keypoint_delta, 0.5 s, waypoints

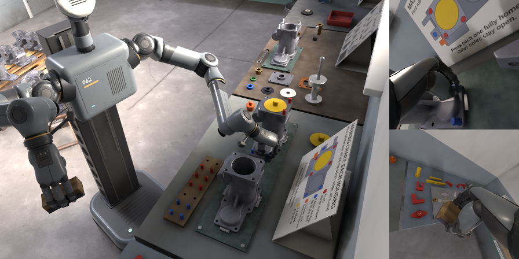R -374 661 513, -1 100 0, 41 0 -91, 42, tips 16 15 124, 26 73 125, 6 73 124, -15 73 121. L 236 996 916, 9 99 7, -99 8 13, 3, tips 17 -36 123, 24 -55 124, 6 -56 125, -14 -42 57. Base. Camera 1040, -5 67 74, 100 7 0

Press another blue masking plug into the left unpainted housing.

R500500500505500486493500514t504535491i498483496m500489496r501495499 L487468502490501502511499499t500506500i500493500m500493500r500501500 B500500500
